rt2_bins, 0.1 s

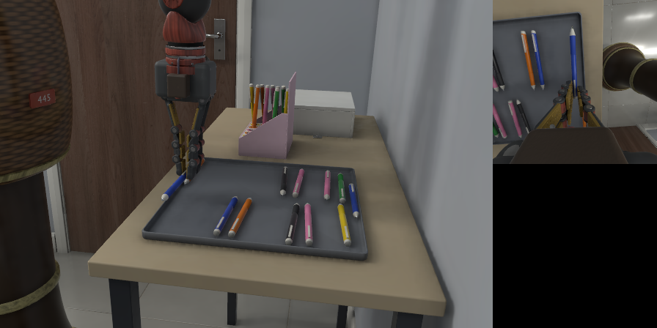R 504 17 65, -1 0 -100, -98 -20 1, 9. Base. Camera 893 -656 347, -36 87 -34, 92 39 2

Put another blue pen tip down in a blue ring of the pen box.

0 128 130 130 129 128 128 255 128 128 128
